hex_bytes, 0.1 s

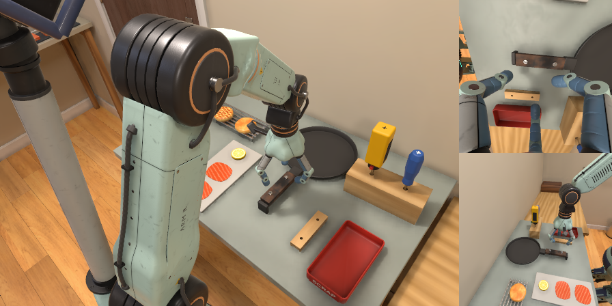R 62 647 559, 0 100 0, 93 0 37, 67, tips 0 -50 147, 32 19 140, -33 19 140. Base. Camera 768, -8 70 71, 99 12 0

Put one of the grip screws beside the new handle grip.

82F77B8BA7F97F8856AB98008357C77E07EC7FF8227EC7FF800800800
